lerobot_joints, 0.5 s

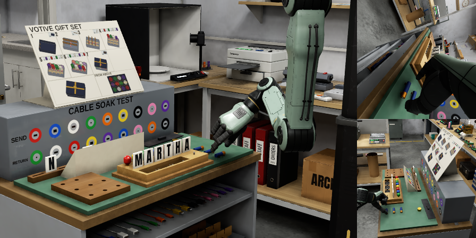R joints 53 -3 112 51 -108 -127, 423 -180 59, 55 -9 -83, 17 99 1, 41, tips 19 15 149, 19 97 150, 8 52 90, -13 49 80. Torso joints 727. Base. Camera -462 1568 627, 51 -83 -24, -85 -52 1
{"j1.pos": 53.1, "j2.pos": -2.6, "j3.pos": 111.9, "j4.pos": 51.4, "j5.pos": -107.9, "j6.pos": -127.4, "grip.pos": 35, "thumb_x.pos": 19.5, "thumb_y.pos": 15.0, "thumb_z.pos": 148.8, "index_x.pos": 19.5, "index_y.pos": 97.4, "index_z.pos": 150.1, "middle_x.pos": 7.6, "middle_y.pos": 52.4, "middle_z.pos": 89.6, "ring_x.pos": -13.3, "ring_y.pos": 48.5, "ring_z.pos": 79.9, "t1.pos": 726.8, "forward.pos": 0.0, "left.pos": 0.0, "turn_left.pos": 0.0}

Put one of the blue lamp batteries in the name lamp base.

{"j1.pos": 53.3, "j2.pos": -3.3, "j3.pos": 109.3, "j4.pos": 50.6, "j5.pos": -105.2, "j6.pos": -130.2, "grip.pos": 35, "thumb_x.pos": 19.5, "thumb_y.pos": 14.7, "thumb_z.pos": 148.8, "index_x.pos": 19.5, "index_y.pos": 98.1, "index_z.pos": 150.1, "middle_x.pos": 7.6, "middle_y.pos": 52.4, "middle_z.pos": 89.8, "ring_x.pos": -13.3, "ring_y.pos": 49.2, "ring_z.pos": 79.7, "t1.pos": 726.8, "forward.pos": -0.1, "left.pos": 0.0, "turn_left.pos": 0.0}
